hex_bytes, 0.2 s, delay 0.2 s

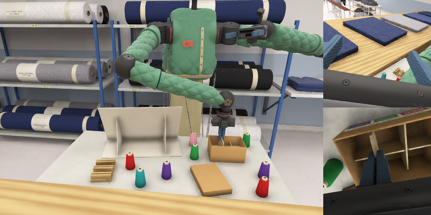R 310 550 1011, 0 100 0, 100 0 -8, 2. L 328 41 962, -75 7 -66, -65 10 75, 110. Base. Camera 653, 0 36 93, 100 0 0

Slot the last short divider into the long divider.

7FC7FA89F800800800FFF800800800800800800000800800800
